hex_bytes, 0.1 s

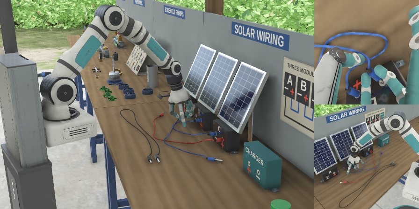R 110 672 1876, 22 97 6, 94 -23 25, 27, tips 0 -20 144, 97 -32 141, 14 17 145, -15 18 146, -98 -31 141. Base. Camera 719, -1 31 95, 100 3 0

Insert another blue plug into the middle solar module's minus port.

806810803800800800DCC8008357F28008008007ED7DA7EB8207CF7F3800800800800800800
